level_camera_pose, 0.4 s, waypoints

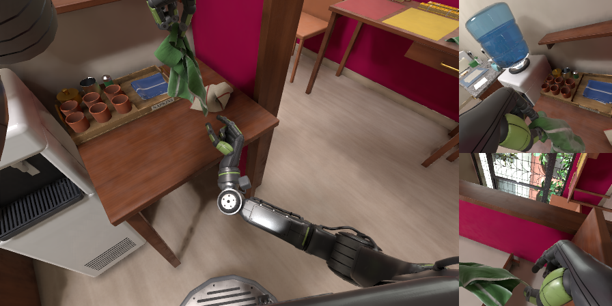R -40 425 437, -64 -45 63, 70 1 71, 14, tips 15 27 124, 15 67 126, 7 44 74, -10 40 66, -22 39 60. L -106 188 451, -9 97 21, 100 9 1, 0, tips 14 -38 124, 18 -52 124, 7 -45 63, -10 -43 56, -22 -42 51. Base. Head -8 52. Camera 536, 0 79 61, 100 0 0
R490606359436455563570501571014t500500500i500500500m500500500r500500500l500500500 L473547363491597521600509501000t500500500i500500500m500500500r500500500l500500500 B500500500 E500500

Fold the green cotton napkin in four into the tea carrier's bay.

R489606359439453564572502569014 L474547363491597521600509501000t503488496i501511495
